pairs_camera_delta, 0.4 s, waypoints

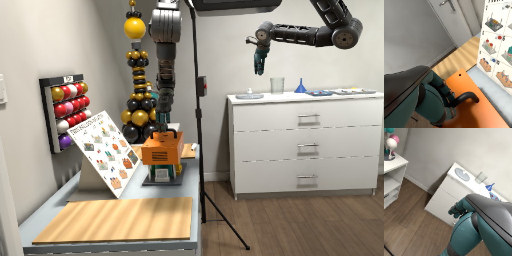R 345 -286 1566, 6 97 22, 7 -22 97, 96, tips 15 -12 123, 21 106 124, 4 106 125, -13 107 122. L -121 4 1257, 6 98 21, 8 -21 97, 8, tips 16 -35 124, 23 -58 125, 7 -58 125, -10 -43 56. Base. Camera 476, -6 -97 -22

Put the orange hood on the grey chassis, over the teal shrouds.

R: position x=+0 y=+0 z=+0 | L: position x=+2 y=+40 z=+8 grip=-8 thumb thumb_x=+2 thumb_y=-17 thumb_z=-6 index index_x=-1 index_y=+8 index_z=-3 middle middle_x=-1 middle_y=+8 middle_z=-4 ring ring_x=+0 ring_y=+0 ring_z=+0 | base forward=+0 left=+0 turn_left=+0.0
